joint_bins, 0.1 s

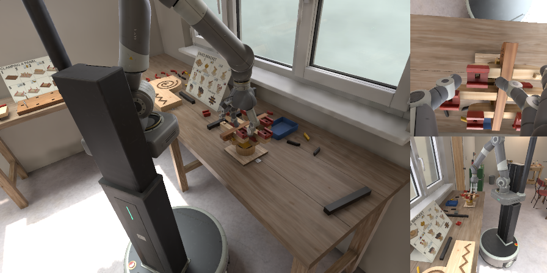R joints 58 9 -4 131 -11 47 -134, 244 -336 204, 0 0 -100, 51 86 0, 60, tips 0 -43 175, 30 110 168, 0 41 178, -30 110 168. Torso joints 794. Base. Camera -518 -621 754, 69 43 -58, 45 -89 -11

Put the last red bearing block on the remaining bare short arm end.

123 125 130 126 125 135 136 109 128 128 128 128 129 127 128 128 128 128 129 127 128 128 128 128
